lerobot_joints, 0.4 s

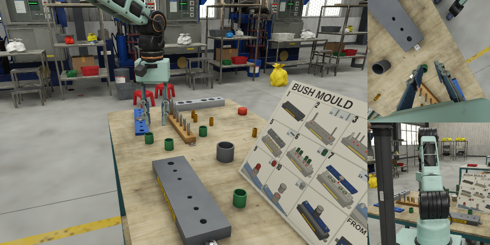R joints -21 39 0 76 0 64 -39, 577 214 134, 1 1 -100, -87 50 0, 38. Torso joints 353. Base. Camera 300 -504 431, 43 82 -38, 88 -47 -1
{"j1.pos": -21.2, "j2.pos": 39.3, "j3.pos": 0.2, "j4.pos": 76.3, "j5.pos": 0.1, "j6.pos": 63.8, "j7.pos": -38.6, "grip.pos": 28, "t1.pos": 352.6, "forward.pos": 0.0, "left.pos": 0.0, "turn_left.pos": 0.0}

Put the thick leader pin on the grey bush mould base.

{"j1.pos": -21.2, "j2.pos": 39.3, "j3.pos": 0.2, "j4.pos": 76.2, "j5.pos": 0.1, "j6.pos": 63.9, "j7.pos": -38.6, "grip.pos": 28, "t1.pos": 352.6, "forward.pos": 11.0, "left.pos": 34.8, "turn_left.pos": -0.8}
